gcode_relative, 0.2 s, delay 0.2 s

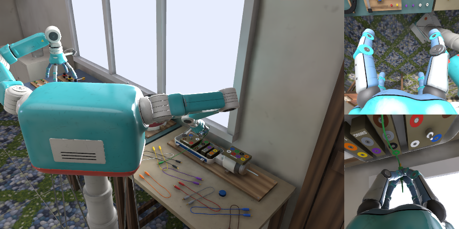R 450 -487 135, 47 -41 -78, 84 -7 54, 2, tips 0 -3 121, 5 0 124, 0 13 121, -13 0 121. L 406 259 470, 1 0 -100, 0 -100 0, 126, tips 0 73 123, 73 0 123, 0 -73 123, -73 0 123. Base. Camera -930 -368 1046, 86 4 -50, 5 -100 2

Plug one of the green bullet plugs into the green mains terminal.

T1 G91 G1 X2.9 Y-3.3 Z-2.2 A0.0 B0.0 C0.0 S0.0
T1 M100 (thumb) 0.0 -3.4 5.9
T1 M100 (index) 3.8 0.0 10.3
T1 M100 (middle) 0.0 4.9 8.0
T1 M100 (ring) -4.4 0.0 8.5
